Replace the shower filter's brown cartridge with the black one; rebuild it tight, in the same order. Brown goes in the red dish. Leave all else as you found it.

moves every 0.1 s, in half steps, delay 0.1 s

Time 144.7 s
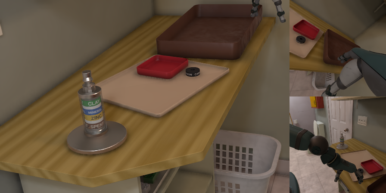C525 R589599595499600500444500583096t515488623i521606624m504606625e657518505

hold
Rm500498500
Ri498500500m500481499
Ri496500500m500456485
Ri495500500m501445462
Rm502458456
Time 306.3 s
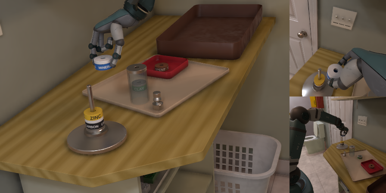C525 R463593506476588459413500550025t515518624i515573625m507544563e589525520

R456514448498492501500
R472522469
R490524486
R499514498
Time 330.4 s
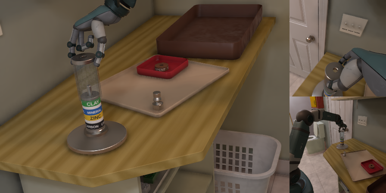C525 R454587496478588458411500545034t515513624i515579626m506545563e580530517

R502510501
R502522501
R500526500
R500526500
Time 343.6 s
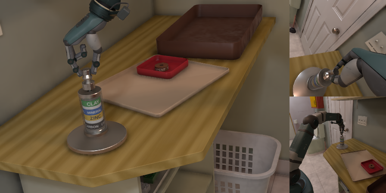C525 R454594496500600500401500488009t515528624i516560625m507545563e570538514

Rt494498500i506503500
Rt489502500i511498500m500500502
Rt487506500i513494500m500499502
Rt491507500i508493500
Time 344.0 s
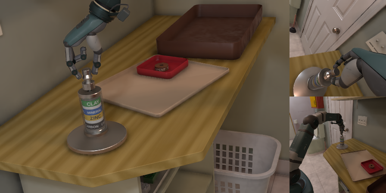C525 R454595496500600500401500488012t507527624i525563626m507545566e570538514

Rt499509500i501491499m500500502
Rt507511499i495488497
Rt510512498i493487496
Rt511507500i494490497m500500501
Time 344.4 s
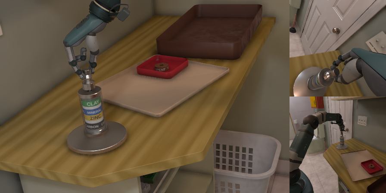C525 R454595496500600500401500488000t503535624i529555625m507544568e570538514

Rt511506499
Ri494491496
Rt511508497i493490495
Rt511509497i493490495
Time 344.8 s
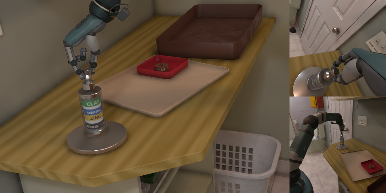C525 R454595496500600500401500488002t506533624i526556626m507544569e570538514

Rt512510497i494490495
Rt511512496i495489495
Rt510513496
Rt509514496
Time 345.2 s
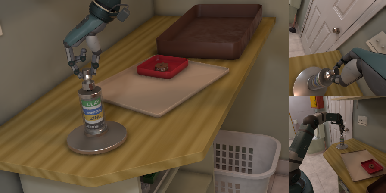C525 R454595496500600500401500488007t512530624i518559626m507544569e570538514

Rt504499500i498501500
Rt503496500i498505500
Rt502495500i499505500m500500501
Rt497497500i503503500
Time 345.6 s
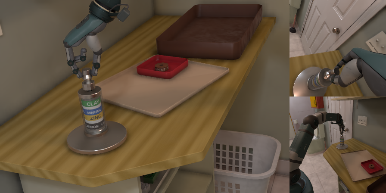C525 R454595496500600500401500488012t515526624i515562626m507544569e570538514

Rt490501500i509500500
Rt486505500i513495500
Rt487508500i512493500
Rt495509499i505492499
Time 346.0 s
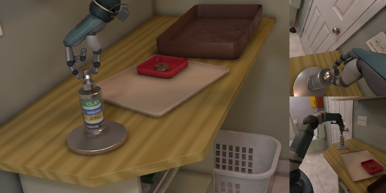C525 R454594496500600500401500488011t505527625i526562626m507544569e570538514

Rt504511499i498490498
Rt510512498i493487496
Rt512507499i494490497
hold
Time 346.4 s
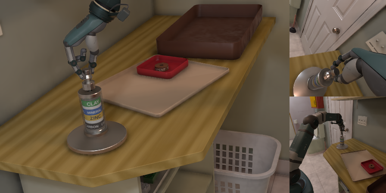C525 R454595496500600500401500488000t503535624i528555625m507544569e570538514

Ri494491496
Rt511508498
Rt511508497i493490495
Rt512510497
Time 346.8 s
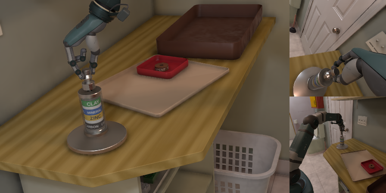C525 R454595496500600500401500488003t506533624i525557626m507544569e570538514

Rt512511496i495489495
Rt511512496i496488495
Rt510513496
Rt505499500i497501500
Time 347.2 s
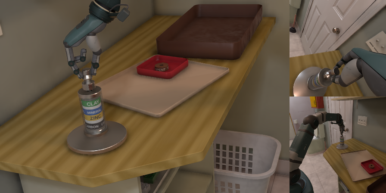C525 R454595496500600500401500488007t512529624i517559626m507544569e570538514

Rt504497500i499503500
Rt503496500i499505500
Rt499497500i501503500
Rt492499500i507501500
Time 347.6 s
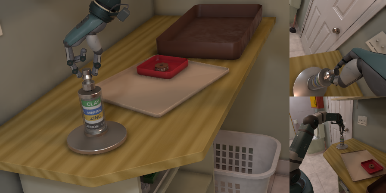C525 R454594496500600500401500488013t517526624i515563626m507544570e570538514

Rt487503500i513497500
Rt486507500i513494500
Rt492508499i508493499
Rt500510499i500491498
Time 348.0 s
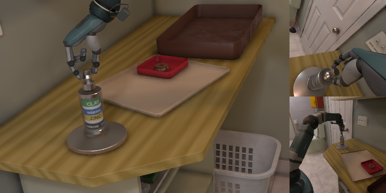C525 R454594496500600500401500488008t502529624i529560626m507544570e570538514

Rt508512499i494488497
Rt510512498i493487496
Rt511507499i494490497
hold
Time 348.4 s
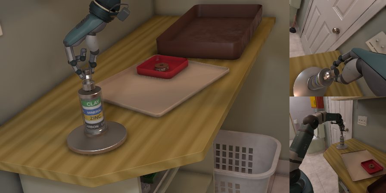C525 R454594496500600500401500488000t503535624i528555625m507544570e570538514

Rt511507499i494491496
Rt511508498i493490495
Rt512509497
Rt512510496i494489495
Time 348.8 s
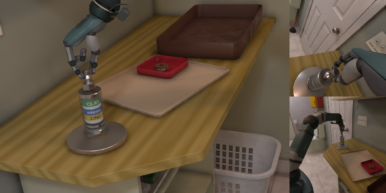C525 R454594496500600500401500488004t507532624i523558626m507544570e570538514

Rt512512496i496488495
Ri497488495
Ri499487496
Rt504498500i498502500
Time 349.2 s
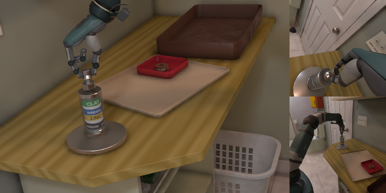C525 R454595496500600500401500488008t513529624i517560626m507544570e570538514

Rt503495500i499504500
Rt501496500i500504500
Rt496498500i505502500
Rt489502500i511499500
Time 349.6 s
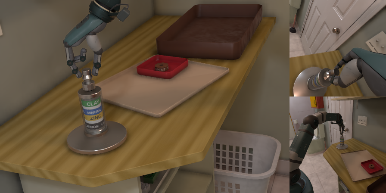C525 R454594496500600500401500488014t516525624i516564626m507544570e570538514

Rt486506500i514495500
Rt489508499i510493499
Rt497509500i503492499
Rt505511499i496489497
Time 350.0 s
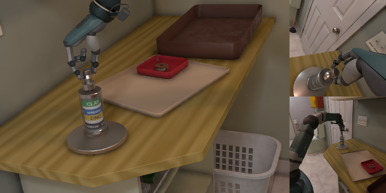C525 R454594496500600500401500488005t501531624i530558625m507544570e570538514

Rt510512498i493487496
Rt511507499i494490497
Ri494491497
Rt511507499i494491496
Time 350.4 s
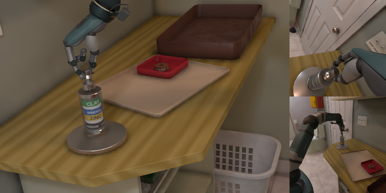C525 R454595496500600500401500488000t504535624i528555626m507544570e570538514

Rt511508498i494490496
Rt512509497i494490495
Ri494489495
Rt512511496i494489495
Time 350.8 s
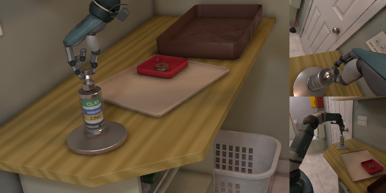C525 R454595496500600500401500488005t507531624i523558626m507544570e570538514

Rt511512496
hold
Rt504500500i498501500
Rt503497500i498504500
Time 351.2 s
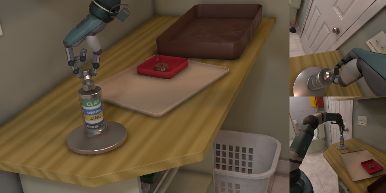C525 R454595496500600500401500488008t514529624i517560626m507544570e570538514

Rt502496500i498505500
Rt498497499i502503499
Rt492500500i509500500
Rt486504500i513496500
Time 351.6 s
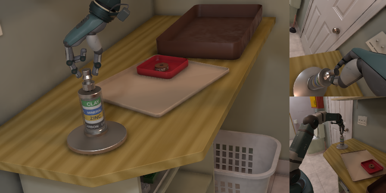C525 R454594496500600500401500488014t514525624i517564625m507544570e570538514

Rt487507500i513493500
Rt493508499i506492499
Rt502510499i499490498
Rt509512499i493488497
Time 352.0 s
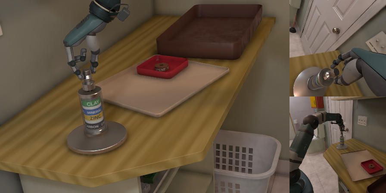C525 R454594496500600500401500488004t501532624i530557625m507544570e570538514

Rt510512498i493488496
Rt510507500i494491497
Rt511507499
Rt511507498i494491496
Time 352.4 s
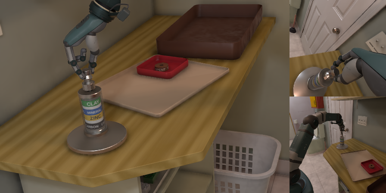C525 R454594496500600500401500488000t504535624i527555626m507544570e570538514

Rt512508497i494490495
Rt512509497i494490495
Rt512511496i495489495
Rt511512496i495488495
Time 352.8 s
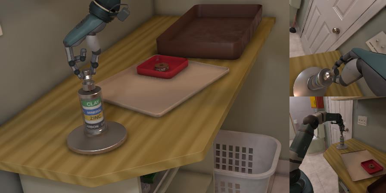C525 R454595496500600500401500488006t509530624i522559626m507544570e570538514

Rt510513496
Ri499487496
Rt503498500i499502500
Rt502495500i499505500
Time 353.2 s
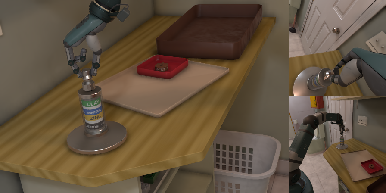C525 R454595496500600500401500488008t515529624i516560626m507544570e570538514

Rt500496500i501504500
Rt494498500i506502500
Rt488503500i512498500
Rt485506500i513494500
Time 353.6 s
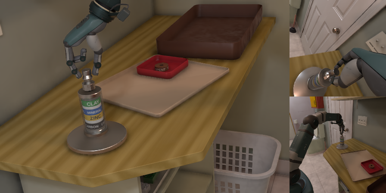C525 R454594496500600500401500488014t513525624i519564626m507544570e570538514

Rt490508500i509493500
Rt498509499i501491498
Rt507512499i495488497
Rt511513498i493487496
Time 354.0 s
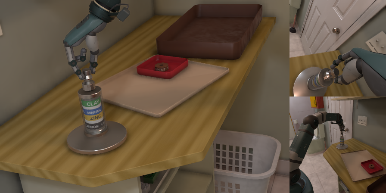C525 R454594496500600500401500488001t502534624i529556625m507544570e570538514

Rt511507499i494490497
hold
Rt511507499i494491496
Rt511508498i493490495
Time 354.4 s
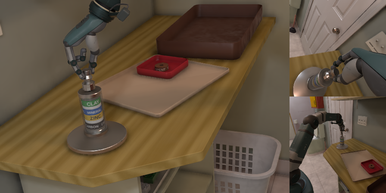C525 R454594496500600500401500488001t505534624i527556626m507544570e570538514

Rt512509497
Rt512510496i494489495
Rt512512496
Ri497488495
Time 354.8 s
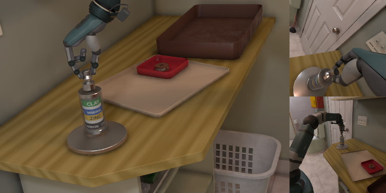C525 R454595496500600500401500488007t510530624i520559626m507544570e570538514

Rt509514496i498487495
Rt504499500i497501500
Rt503496500i498504500
Ri500504500
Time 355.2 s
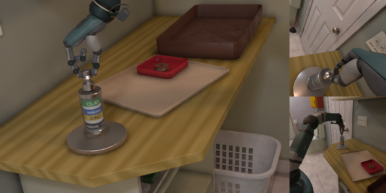C525 R454595496500600500401500488010t515528625i515561626m507544570e570538514

Rt497497499i504503499
Rt490501500i510500500
Rt485505500i513496500
Rt487507500i512493500
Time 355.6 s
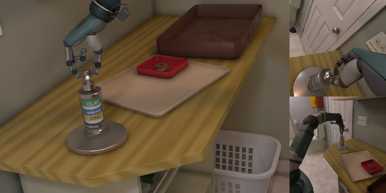C525 R454594496500600500401500488014t510525624i522564626m507544570e570538514

Rt495508499i505492499
Rt504511499i497489498
Rt510513498i493487496
Rt511508500i493490497
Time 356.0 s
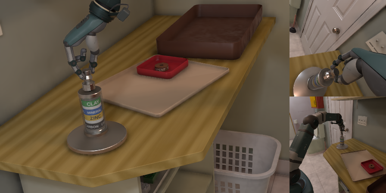C525 R454594496500600500401500488000t503535624i529555625m507544570e570538514

Rt511507499
hold
Rt511508498i495490496
Rt511509497i494490495
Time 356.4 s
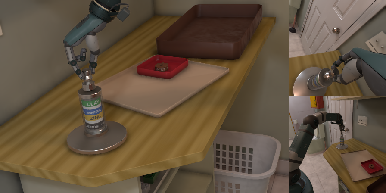C525 R454594496500600500401500488002t506533624i526556626m507544570e570538514

Rt512510497i494490495
Rt512511496i494489495
Rt511512496i495488495
Rt510513496
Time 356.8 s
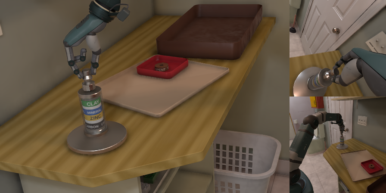C525 R454595496500600500401500488007t511530624i520560626m507544570e570538514

Rt504500500i497500500
Rt502498500i499503500
Rt502496500i500505500
Rt499497499i502503499
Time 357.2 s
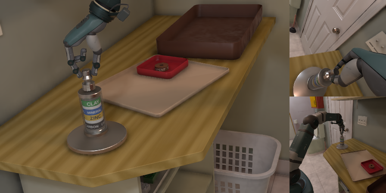C525 R454595496500600500401500488011t515527625i515562626m507544570e570538514

Rt493499500i507501500
Rt487503500i512497500
Rt486507500i513494500
Rt491508500i508492500
